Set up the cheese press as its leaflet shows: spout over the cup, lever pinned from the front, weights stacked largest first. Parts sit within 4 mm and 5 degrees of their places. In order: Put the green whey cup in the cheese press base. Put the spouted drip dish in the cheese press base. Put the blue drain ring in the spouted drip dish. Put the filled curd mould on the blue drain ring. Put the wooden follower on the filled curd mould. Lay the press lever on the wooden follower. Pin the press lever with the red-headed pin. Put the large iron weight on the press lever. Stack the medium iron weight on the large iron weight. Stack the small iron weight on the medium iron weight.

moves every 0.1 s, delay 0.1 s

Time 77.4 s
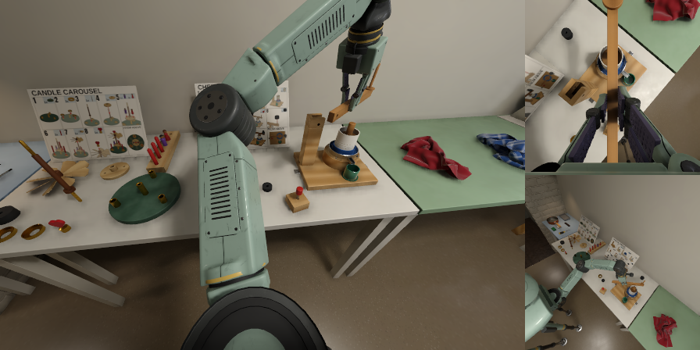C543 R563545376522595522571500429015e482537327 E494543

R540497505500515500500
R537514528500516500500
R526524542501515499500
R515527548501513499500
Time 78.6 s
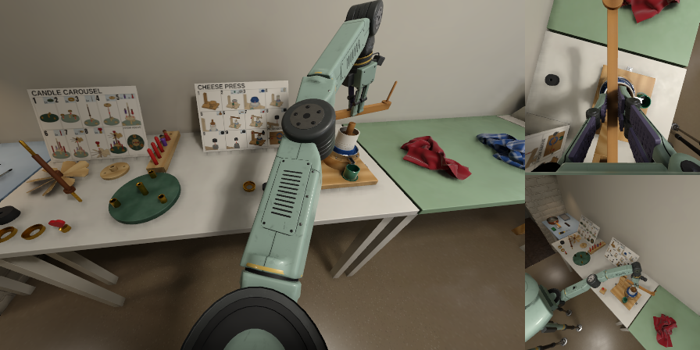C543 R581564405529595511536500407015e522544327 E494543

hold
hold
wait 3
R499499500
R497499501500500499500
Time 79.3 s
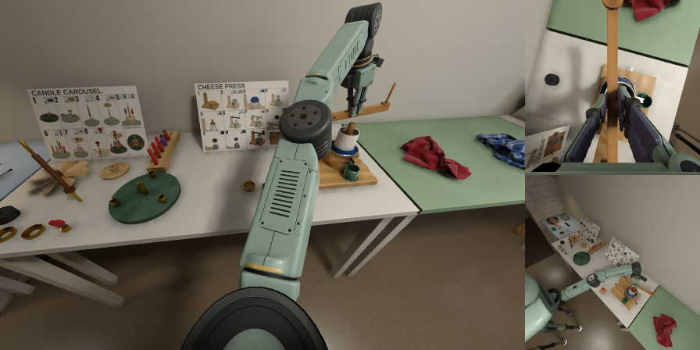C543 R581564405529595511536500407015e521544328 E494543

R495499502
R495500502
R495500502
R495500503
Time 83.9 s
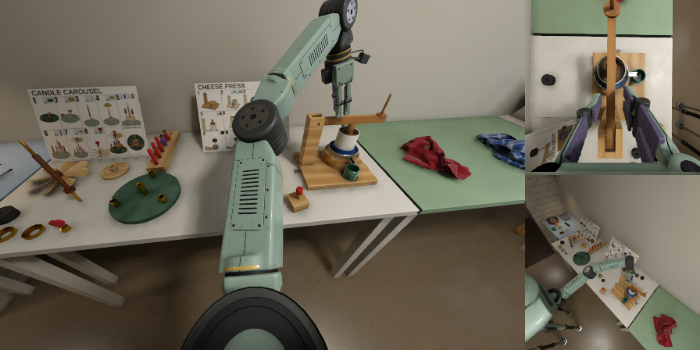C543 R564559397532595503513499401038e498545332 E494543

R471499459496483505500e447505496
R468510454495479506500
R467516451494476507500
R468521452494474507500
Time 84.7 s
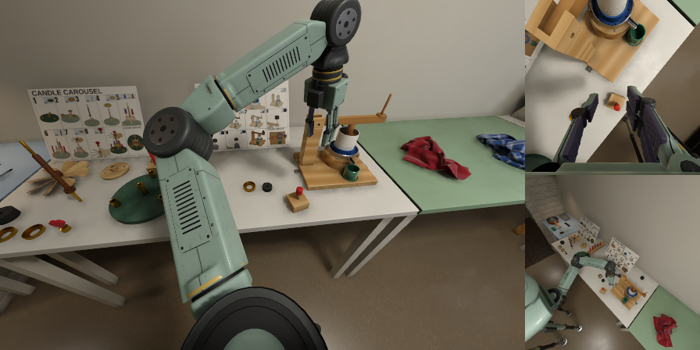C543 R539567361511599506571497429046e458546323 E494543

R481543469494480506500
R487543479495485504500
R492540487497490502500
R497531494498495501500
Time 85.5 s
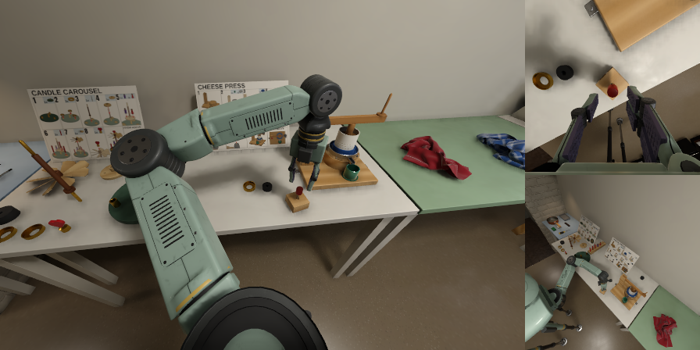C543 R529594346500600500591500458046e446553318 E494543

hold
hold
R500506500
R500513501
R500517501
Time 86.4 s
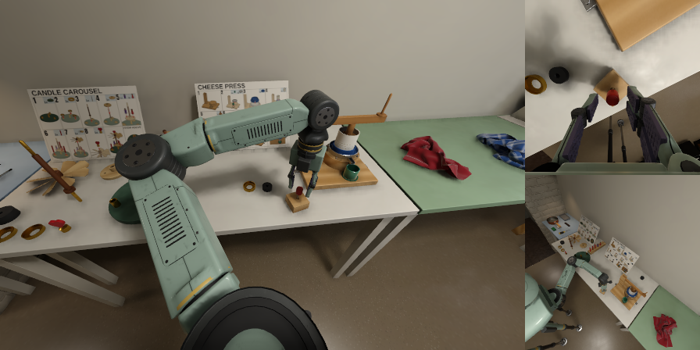C543 R530602346499600500591501458046e445557319 E494543

R500503500
hold
hold
hold
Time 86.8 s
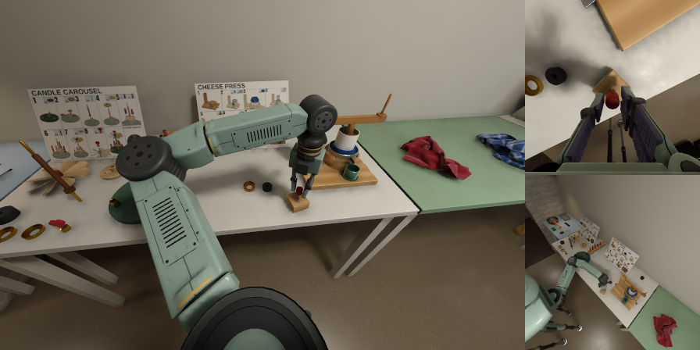C543 R530604346500600500591500458023e445558319 E494543

hold
R500489500
R501477500501499500500
R504469502507498499500
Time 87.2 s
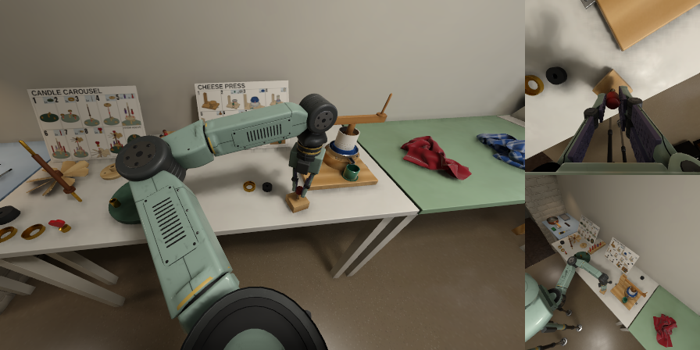C543 R530602346500600500591500458019e445557318 E494543

R507466504515496498500
R510472506522494497500e497481490
R513481507525493496500
R515485508527493495500
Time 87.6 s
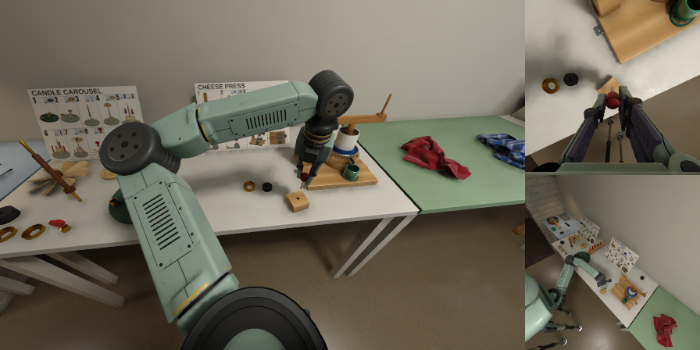C543 R532589348502598520593506464019e445548315 E494543

R514487508528493495500e502491497
R514488508529493495500e507499505
R514489509529493495500e512494505
R513489509528493496500e517494509
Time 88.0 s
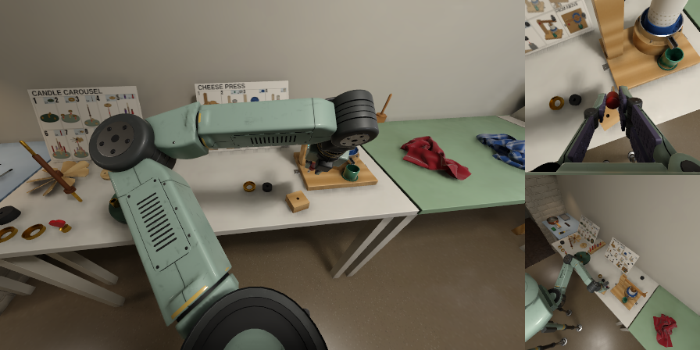C543 R539584351504581559597511478019e446544314 E494543

R513488508528492496500e523496514
R513489509528492495500e529491513
R513489510529492496500e536483511
R514488511528492496500
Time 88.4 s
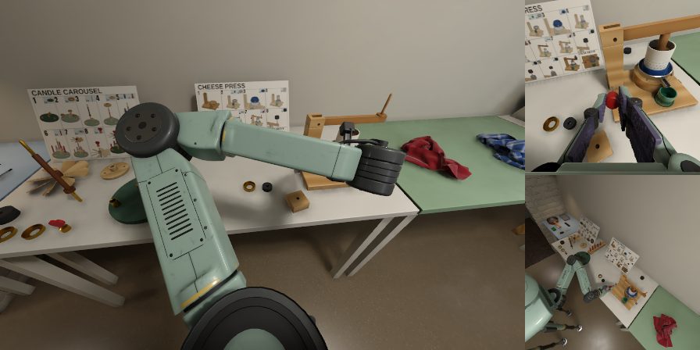C543 R544579355500549587599509494019e456541319 E494543

R515488512528493496500
R512489517525494496500
R509491520521494497500
R504495521512496498500
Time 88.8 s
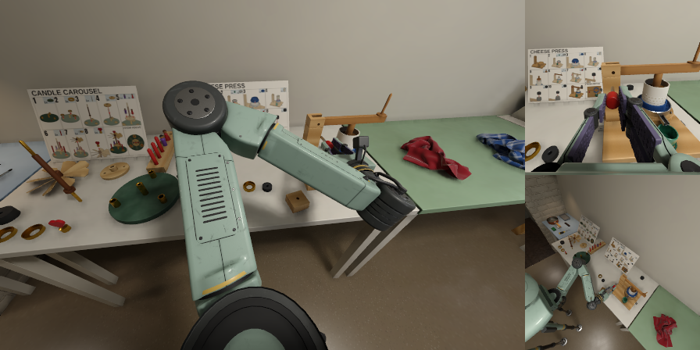C543 R550574361492511599600502508019e473535323 E494543

R500498519
R498500511501500500500
hold
hold
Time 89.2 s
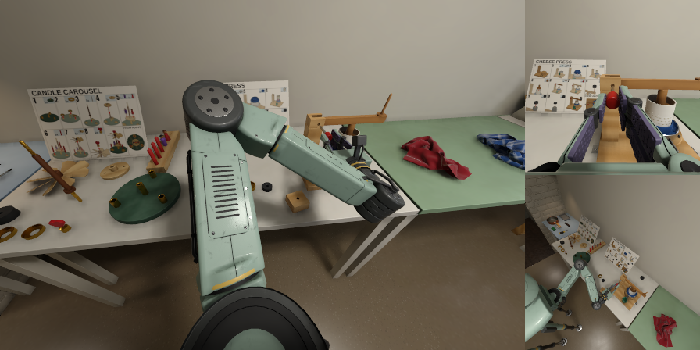C543 R551572368489500599599499511019e478535325 E494543

hold
hold
hold
hold
R499500505
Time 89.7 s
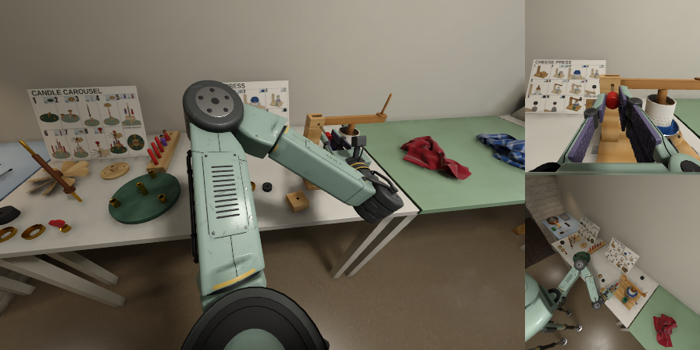C543 R551572368489500599599500511019e477535325 E494543

R498500509499501501500
R498500510
R498500509
R499500508
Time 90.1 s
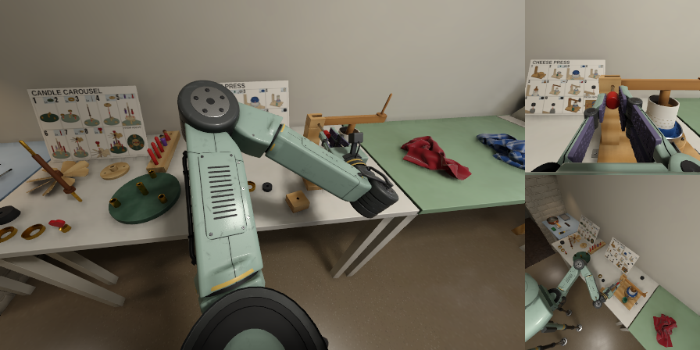C543 R551572372489500599599500511019e476535324 E494543

R499500509
R499500510
R498500512
R498500513e498498498
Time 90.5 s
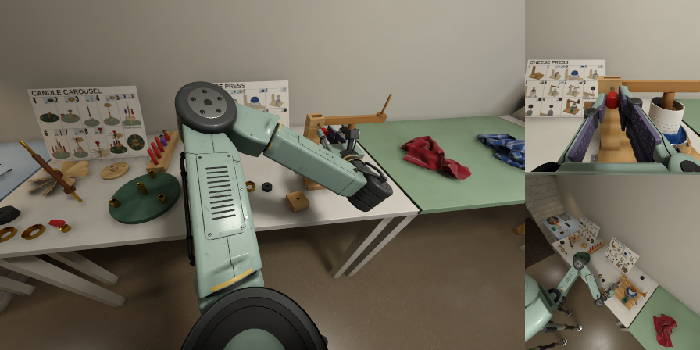C543 R550572376490500599599501510019e474536324 E494543

R498500513
R499500513e496504501
R499500513e494509503
R499500512e494512504
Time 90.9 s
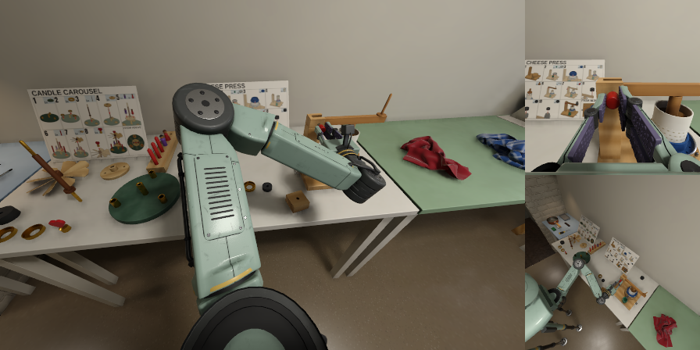C543 R549573382489500599599501511019e473536324 E494543

R499500509e494511504
R499500507e496506502
R499500506e498503501
hold
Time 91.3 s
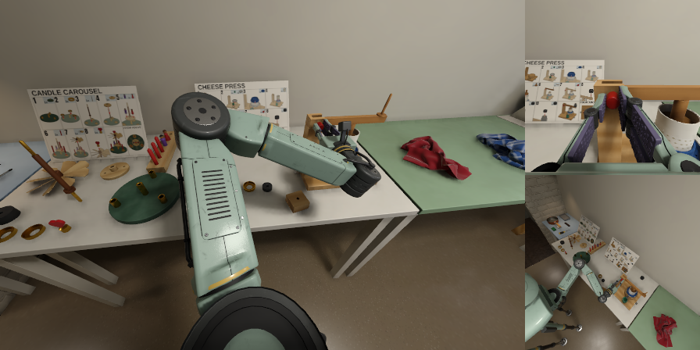C543 R549572386490500599599501510019e471540325 E494543

hold
hold
R500500500
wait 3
R500500501500500500516
hold
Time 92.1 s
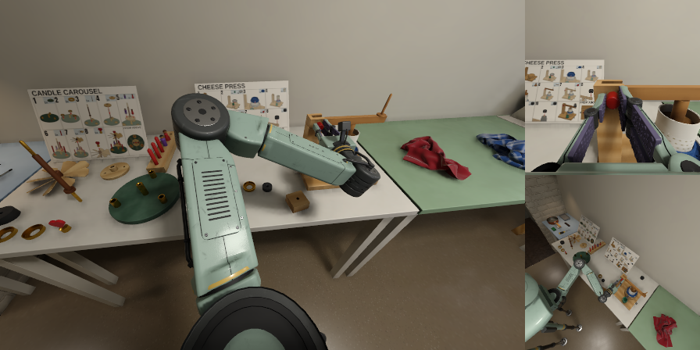C543 R549573386490500599599501510019e471541325 E494543

hold
hold
hold
hold
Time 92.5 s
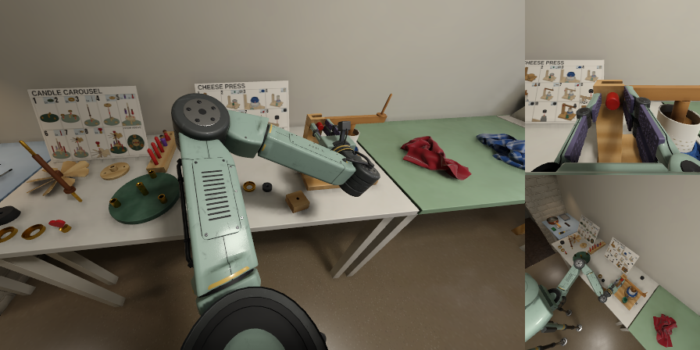C543 R549573386490500599599501510036e471541325 E494543

R500500497
R501500490
R502500481
R503501472
R503505469498501500500
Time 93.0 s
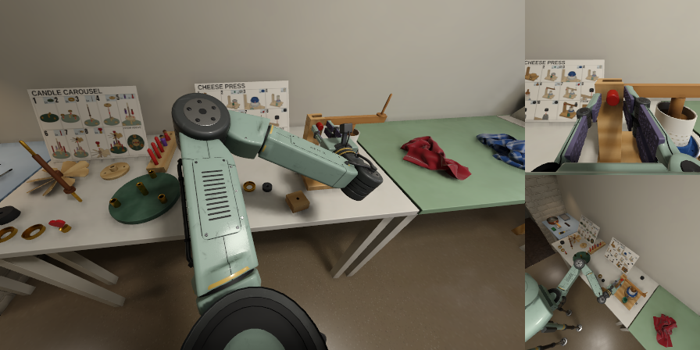C543 R549573382490500599599501510036e471540325 E494543

R503514475495502499500
R502519483494502499500
R502517489495502500500e501506503
R502512493497501500500e502502502
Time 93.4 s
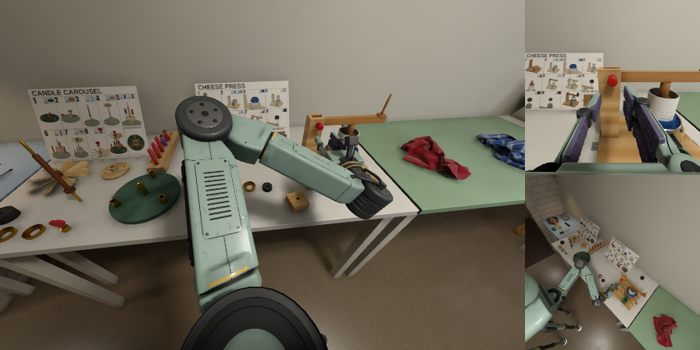C543 R550578371492506600600500508036e472543327 E494543

hold
R500502500499500500500
R499500500
hold
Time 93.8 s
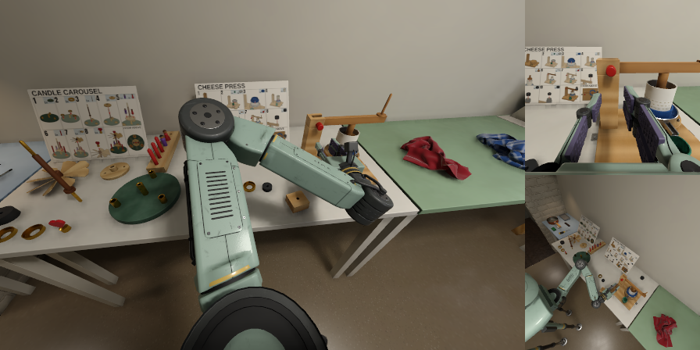C543 R551581369493509599600501507036e472543327 E494543

B500501501
B501503507
B502506517
B503509528
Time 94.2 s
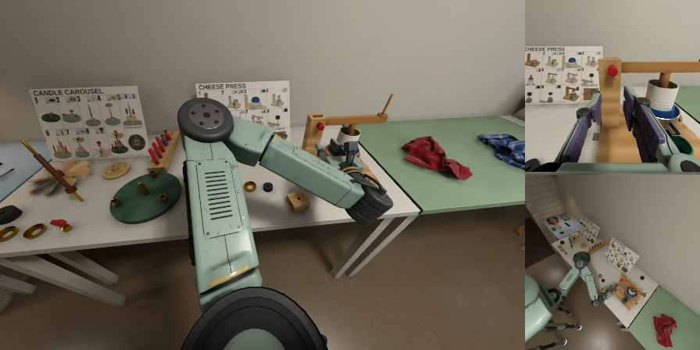C543 R551581369493509599600501507036e472543327 E494543

B504513538
B504516547
B505519555
B506522562
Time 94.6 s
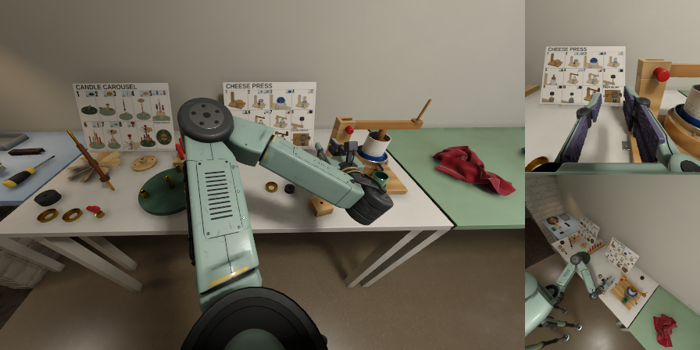C543 R551581369493509599600501507036e472543327 E494543

B506524568
B506525571
B506526574
B507527577
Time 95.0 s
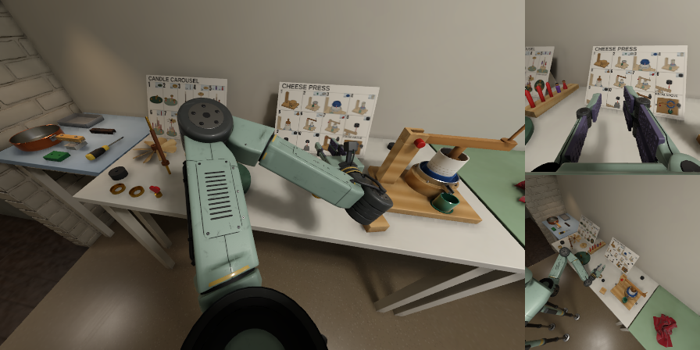C543 R551581369493509599600501507036e472543327 E494543

B507527577
B506526575
B506526574
B506524569
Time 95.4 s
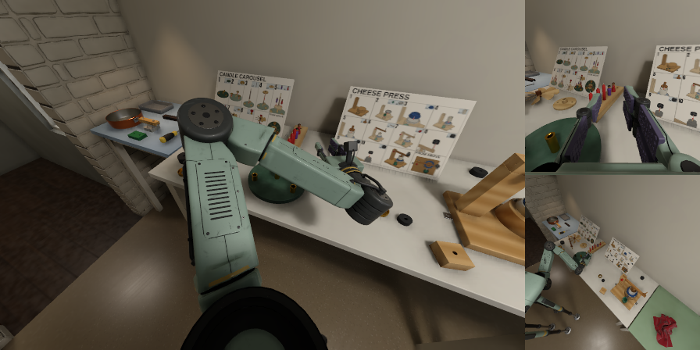C543 R551581369494509599600501506036e472543327 E494543

B506523565
B505520558
B505518552
B504515544
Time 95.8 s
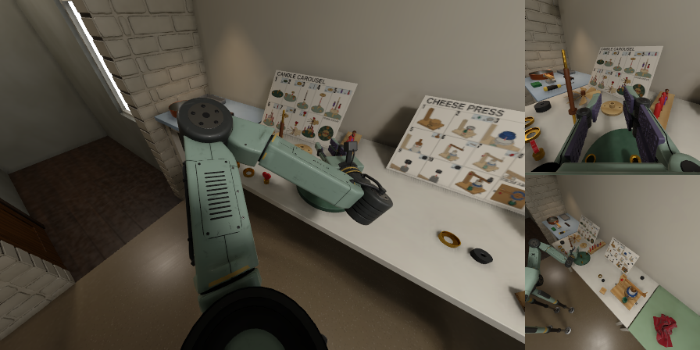C543 R551581369494509599600501506036e472543327 E494543

B504512535
B503508524
B502505513
hold
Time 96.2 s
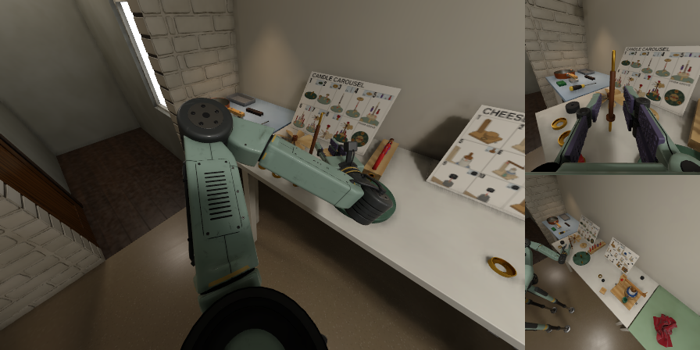C543 R551581369494509599600500506036e472543327 E494543

hold
hold
hold
hold
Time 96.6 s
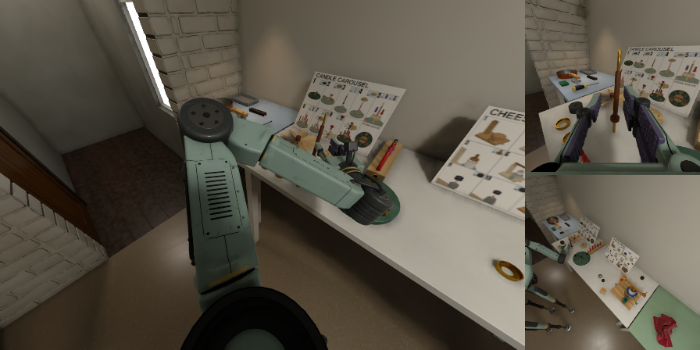C543 R551581369494509599600501506036e472543327 E494543

R489500500498500500540
R477500501495500500540
R462500504491501499540
R452502507486501499540
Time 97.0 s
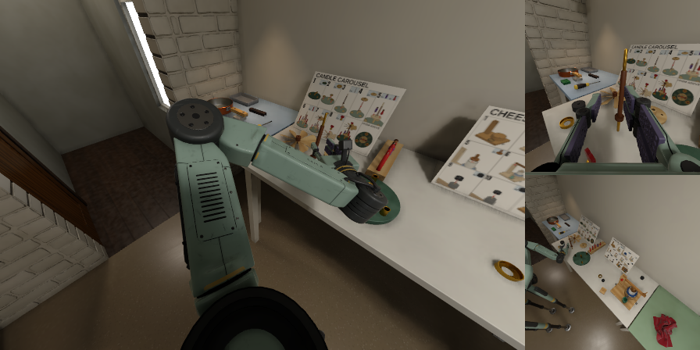C543 R546581369493513599600501507039e466543325 E494543

R446504513482501499537e428520461
R446505520479501499500e435528460
R450508531477501499500
R456510540476501499500
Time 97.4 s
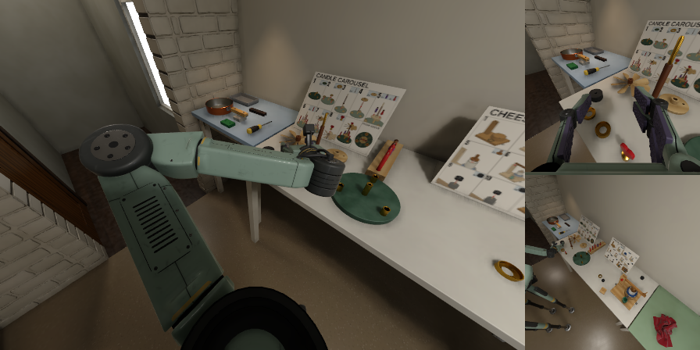C543 R524582375495538593600501505073e438549309 E494543

R466515547475501498500
R475519550476501498500
R483525550479501499500
R489530546482501499500
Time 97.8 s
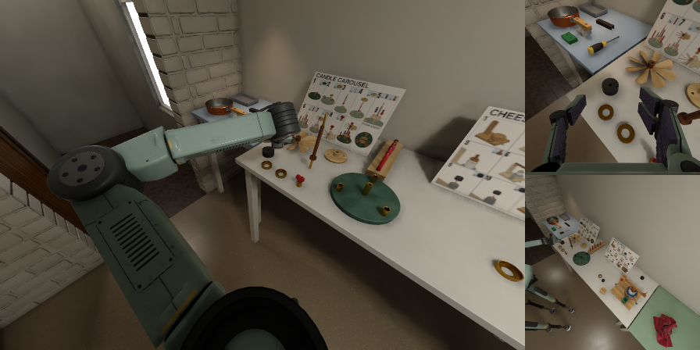C543 R508588395497569573600500503084e432554305 E494543

R495535535486501499500
R498537524490500500500
R499531514495500501500
R500521508
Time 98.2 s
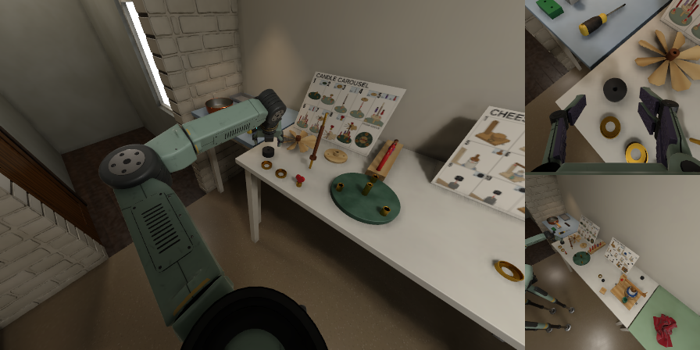C543 R505603410499583555600499502084e439560315 E494543

R501511504
R501504501
hold
hold
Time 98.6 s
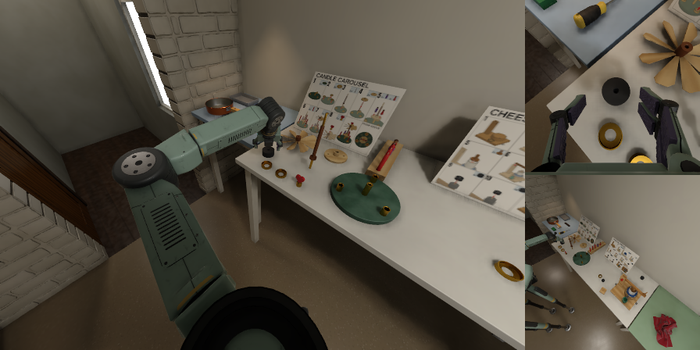C543 R505608413499584554600500502084e441563317 E494543

hold
R503506503
R506512507
R505517510
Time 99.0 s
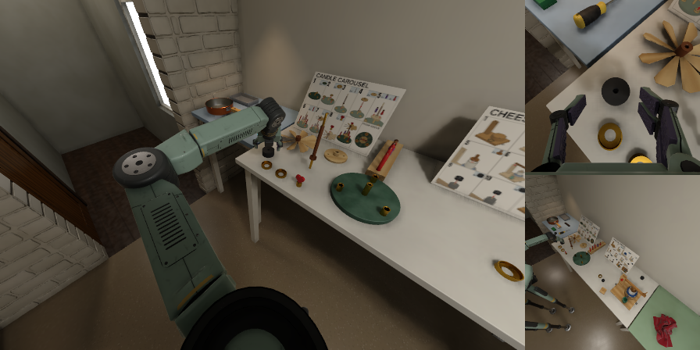C543 R506609413499584555600500502084e441564317 E494543

R503518511
R501516510
R500512508500500500464
R500507504
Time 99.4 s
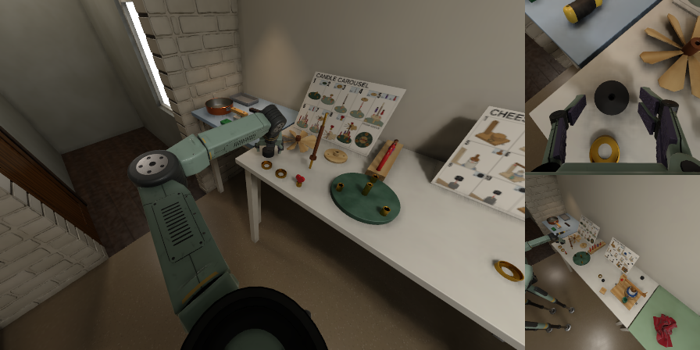C543 R507616418499584554600500502084e444567320 E494543

R500503502
hold
hold
hold
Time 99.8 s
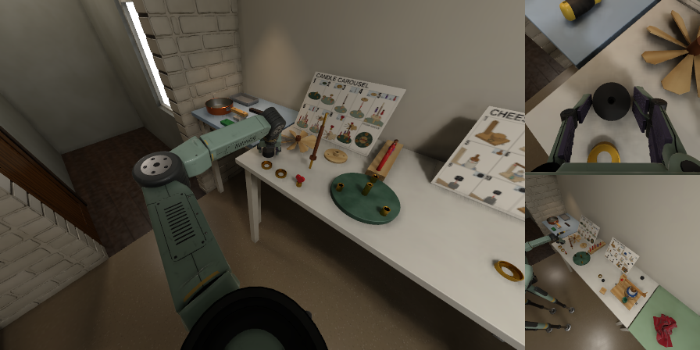C543 R507618419499584554600500502062e445569321 E494543

hold
hold
hold
hold
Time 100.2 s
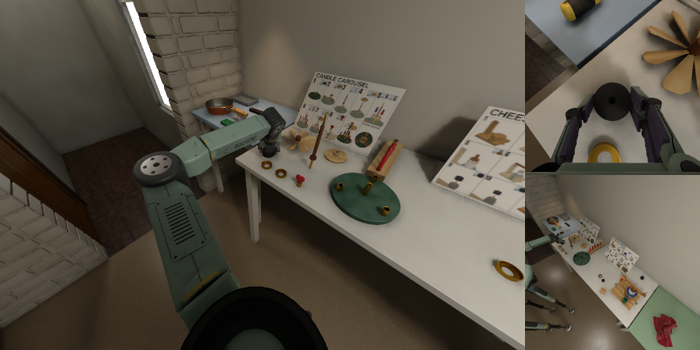C543 R507618419499584554600500502057e445569321 E494543

hold
R501500499
hold
R501500500
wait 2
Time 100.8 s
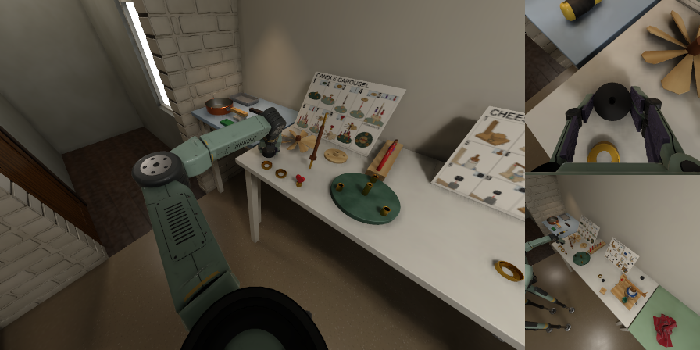C543 R507618419499584554600500502057e445569321 E494543

R501489499500501500500
R502476496
R507462487500502500500
R514456476500504500500
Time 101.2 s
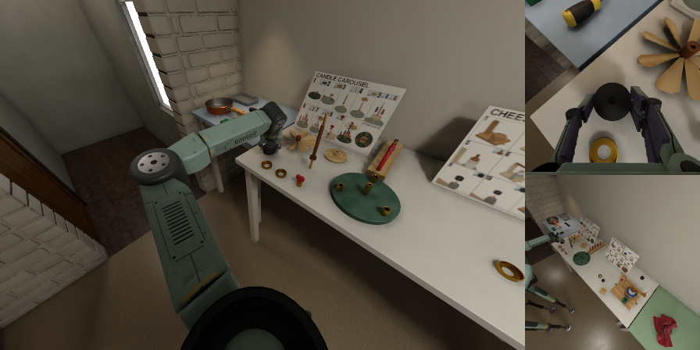C543 R508612417499584554600500501057e445566320 E494543

R521455467500506500500
R524456462500507500500
R526458461500508500500
R528460462500509500500
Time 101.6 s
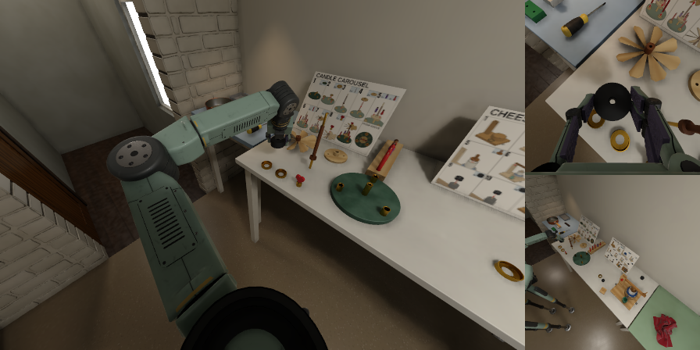C543 R517594403504584554600500492057e443556316 E494543

R531460462500509500500
R533460462500510500500
R534462464500510500500
R536462465500511500500e515496509
